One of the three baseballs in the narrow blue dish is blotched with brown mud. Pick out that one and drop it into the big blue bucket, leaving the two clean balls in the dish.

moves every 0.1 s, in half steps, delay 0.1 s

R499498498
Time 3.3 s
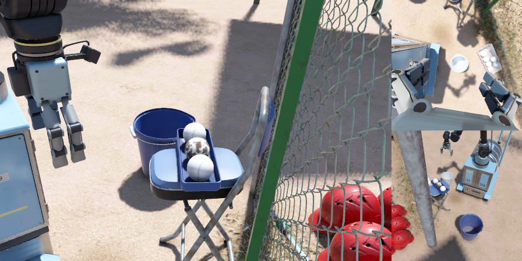C531 R448580370500600499559499419120

R505500504500496500500
R512500514500490500500
R527502529500484500500
R543504547500478500500
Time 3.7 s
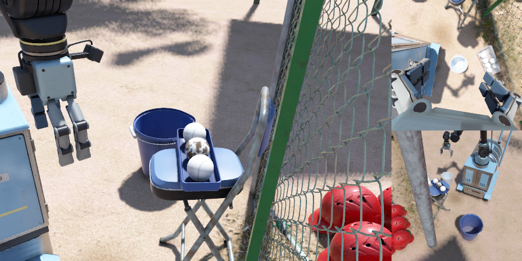C531 R451580373500600499564499423120

R559508564502472499500
R568508577502470499476
R574508583502472499500
R577508584502472499500
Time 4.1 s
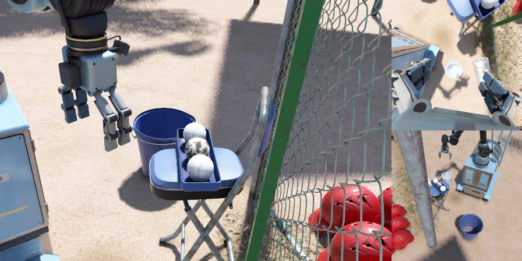C531 R467583390499600498580499440096

R577508584502472499500
R577508584504470498500
R577510584504470498500
R577510584504472498500
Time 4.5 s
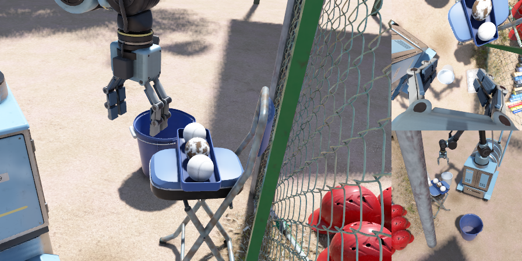C531 R481585406500600499590500456096

R577512584502472499500
R577514584502472499500
R576522582504472498500
R575530580504472498500
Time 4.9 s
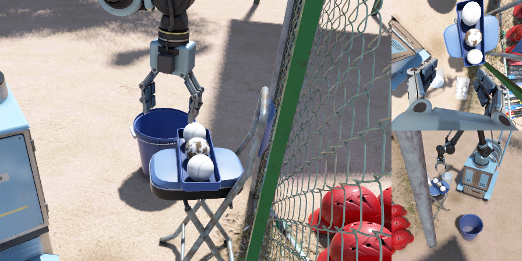C531 R498588423500600499597500475096

R569542574502470499500
R560554565502470499500
R546560548502472499500
R530560530502472499500
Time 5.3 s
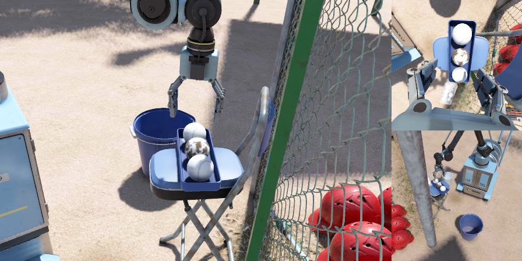C531 R510599437500600499600500496096

R515548515502476499500
R506532506502482499500
R501516502502488499500
hold
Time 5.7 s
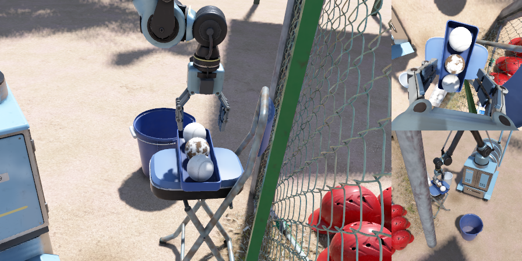C531 R512607440500600500599500510096

hold
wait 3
R498496496
hold
hold
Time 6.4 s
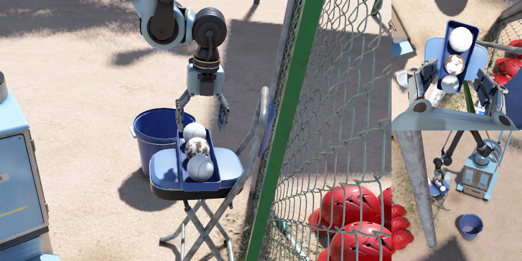C531 R512607439500600500599500511096

R499498498
R494506494
R492518489
R492538486
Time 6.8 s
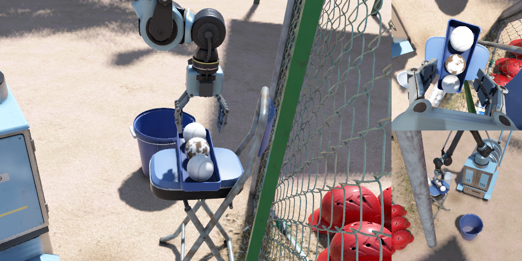C531 R511609438500600500599500511096

R492552486
R495552491
R496542497
R498528501
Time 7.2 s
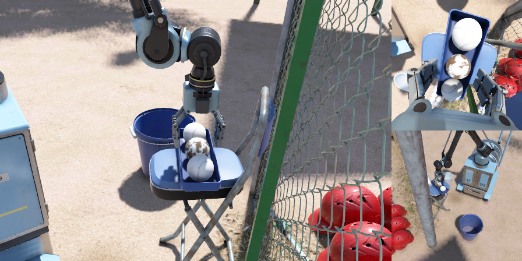C531 R510620436500600500599500511096

R500516500
R499506498
hold
hold
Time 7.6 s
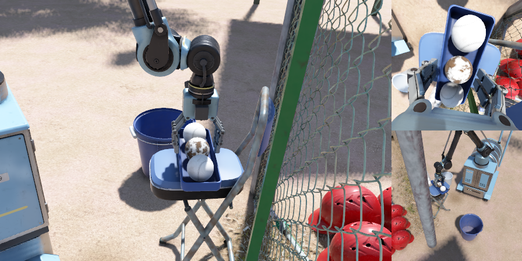C531 R510622436500600500599500511096

R500498500501500502460
R500498500500500500460
R499498498500500500460
R497496499500500500460
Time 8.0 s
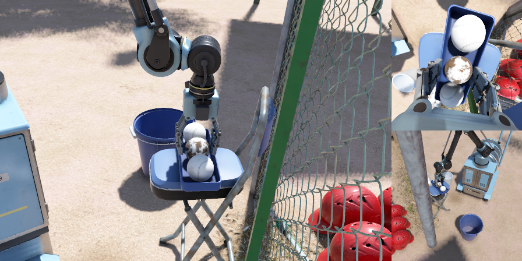C531 R510622436500600500599500511067

R500498500500500500490
R500496500500500500490
R499498498502500499490
R499498498502500499490
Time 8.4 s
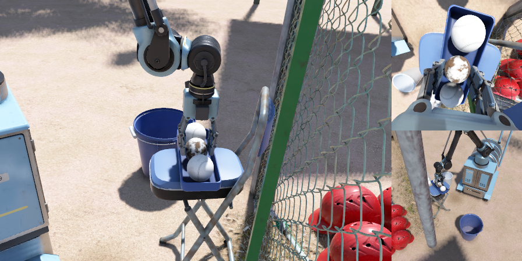C531 R510622436500600500599500511063

R499496498500500500500
R500496500
hold
hold
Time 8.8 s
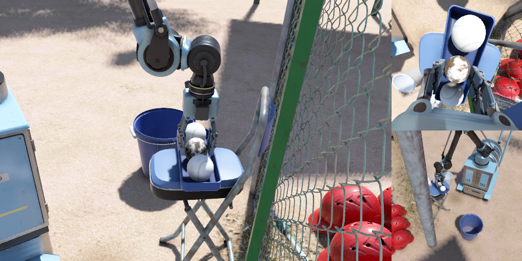C531 R511622436500600500599500511063

hold
R499484498
R499468498
R497444499
R496422502
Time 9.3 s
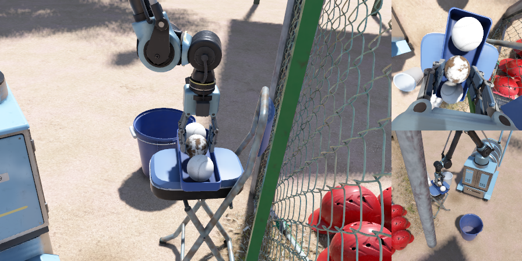C531 R511616436500600500599500511063

R495404512
R490400528
R484420559
R478446587
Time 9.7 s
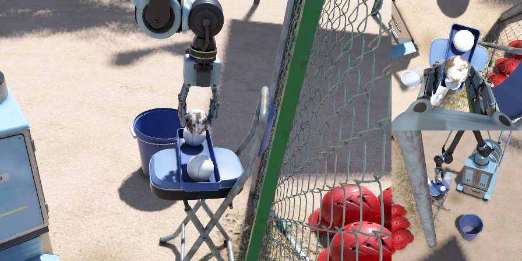C531 R509598443500600500599500511063

R474474605
R472490608
R471498611
R471498611
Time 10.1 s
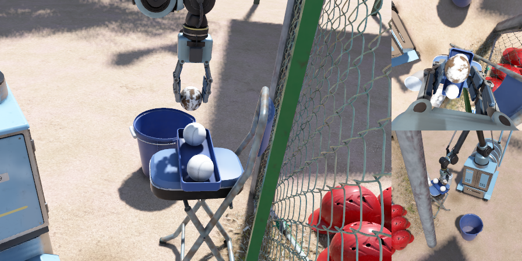C531 R503595468500600499599500511063

R471498611
R471498611
R472498613
R472498613
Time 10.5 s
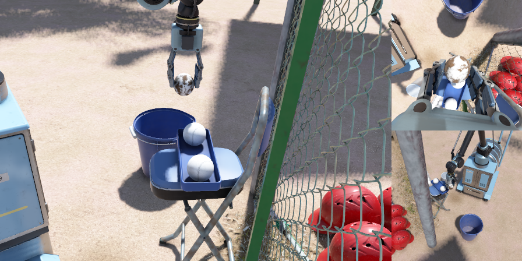C531 R498594488500600499599500511063

R474500612
R473500610
R471500611
R471502611
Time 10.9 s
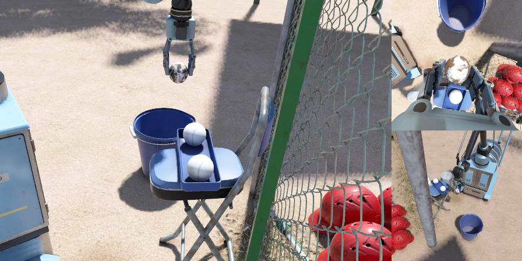C531 R492595512500600499599500511063

R472508613
R474516612
R472524608
R473532605
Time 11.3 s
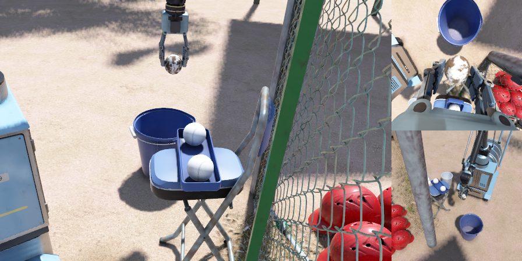C531 R486598535500600500599500511063

R475544602501500502500
R478556598
R478566589
R480574581
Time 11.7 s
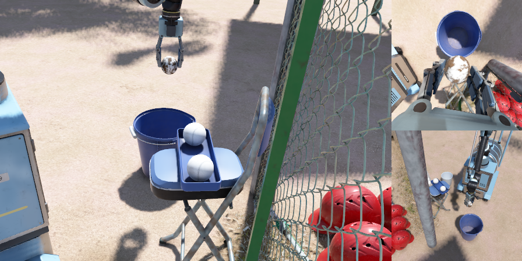C531 R481609555500600499599500511063

R482586569
R487594559
R487598548
R490602537
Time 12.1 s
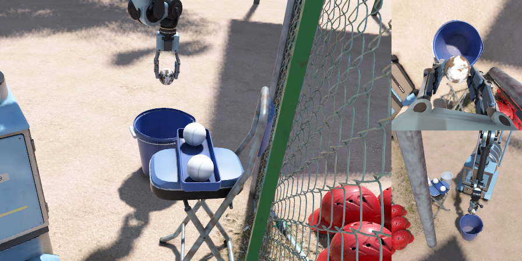C531 R478629568500600500599500511063

R492604527
R495606521
R498608513
R499610507
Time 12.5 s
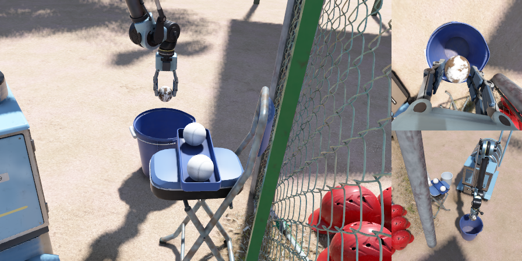C531 R477653572500600500599500511063

R499608503
R500608500
R500604500
R500598500
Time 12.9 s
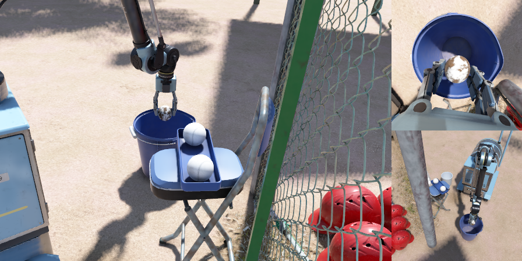C531 R477677573500600500599500511063

R500582500
R500566500
R500542500
R500524500
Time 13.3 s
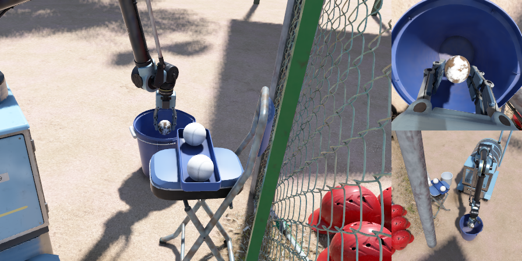C531 R477692573500600500599500511063

R500510500
hold
hold
hold
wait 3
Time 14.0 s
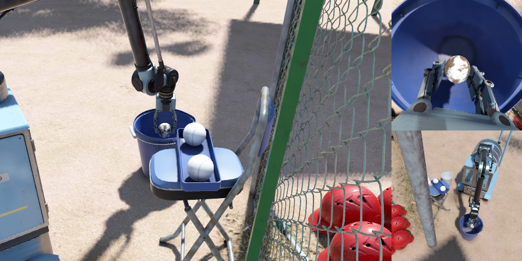C531 R477693573500600500599500511063

hold
R500496500500500500540
R500496500500500500540
R500496500500500500540
R498498501500500500540
R498498501500500500519
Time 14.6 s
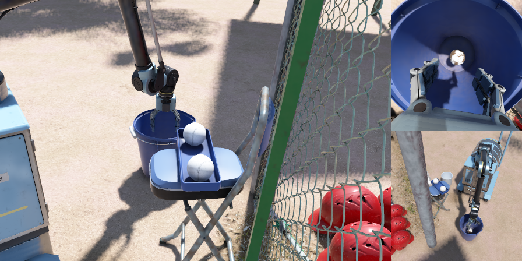C531 R477693573500600500599500511108

R500498500
R500492500
R500480500
R500460500
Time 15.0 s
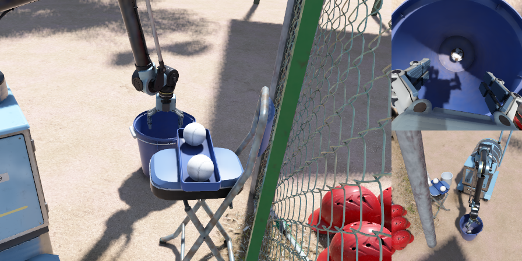C531 R477693573499600500599501511120

R499438498
R499416498
R497398499
R498390501
